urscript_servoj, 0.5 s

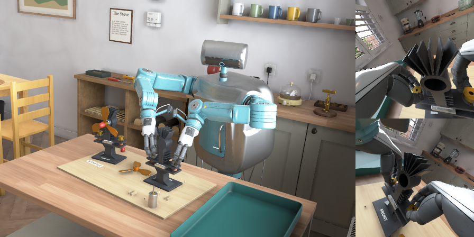R joints 114 6 -101 77 95 -42 33, 558 128 131, -14 19 -97, 70 71 3, 16, tips 15 32 124, 21 63 125, 4 64 125. L joints 120 49 -106 130 56 -97 140, 522 234 131, 29 -15 -95, -58 -81 -5, 16, tips 15 -31 124, 21 -62 126, 4 -62 125. Torso joints 198. Base. Camera 1312 1338 707, -55 -78 -29, -83 56 7
servoj([1.9865, 0.1001, -1.7697, 1.3524, 1.6515, -0.7346, 0.5748]) # right
rq_move(212) # right
set_thumb([0.015, 0.032, 0.124]) # right
set_index([0.021, 0.063, 0.125]) # right
set_middle([0.004, 0.064, 0.125]) # right
servoj([2.0903, 0.8578, -1.8523, 2.2734, 0.9714, -1.7009, 2.4443]) # left
rq_move(211) # left
set_thumb([0.015, -0.031, 0.124]) # left
set_index([0.021, -0.062, 0.126]) # left
set_middle([0.004, -0.062, 0.125]) # left
set_torso([0.198])
set_base([0.000, 0.000, 0.0000])

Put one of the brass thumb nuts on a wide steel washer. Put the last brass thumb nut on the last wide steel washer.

servoj([1.8152, 0.0772, -1.5758, 1.0907, 1.9612, -0.8974, 0.0966]) # right
rq_move(248) # right
set_thumb([0.016, 0.046, 0.120]) # right
set_index([0.021, 0.057, 0.123]) # right
set_middle([0.004, 0.061, 0.123]) # right
servoj([2.0802, 0.8356, -1.8353, 2.2329, 1.0424, -1.7348, 2.5634]) # left
rq_move(247) # left
set_thumb([0.016, -0.040, 0.122]) # left
set_index([0.021, -0.056, 0.124]) # left
set_middle([0.004, -0.061, 0.125]) # left
set_torso([0.199])
